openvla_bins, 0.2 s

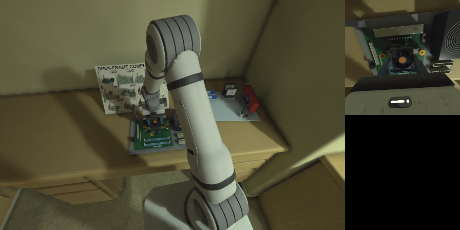R -96 40 853, 1 64 77, 99 -10 7, 58. Camera 778, 0 -64 -77

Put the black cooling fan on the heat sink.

128 129 129 129 129 128 169
